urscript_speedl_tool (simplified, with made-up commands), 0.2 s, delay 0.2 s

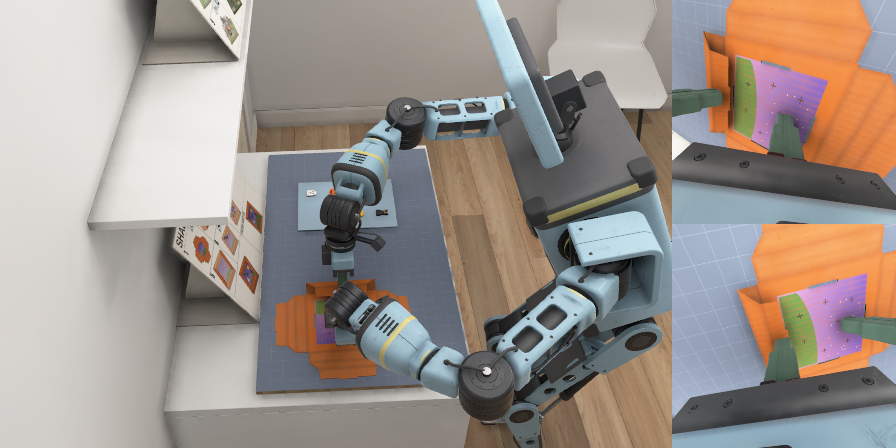R -15 1233 1061, 1 99 -16, 6 -16 -99, 0. L -12 1252 954, -4 91 42, 5 42 -91, 0. Base. Camera 1279, -2 70 72, 100 2 0

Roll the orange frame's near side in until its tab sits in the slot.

right: speedl(in_tool([0.003, -0.112, -0.003, 0.31, -0.01, -0.01]), a=5)
right: rq_move(255)
left: speedl(in_tool([0.000, 0.000, 0.000, 0.00, 0.00, 0.00]), a=5)
left: rq_move(255)
set_base([0.000, 0.000, 0.00])
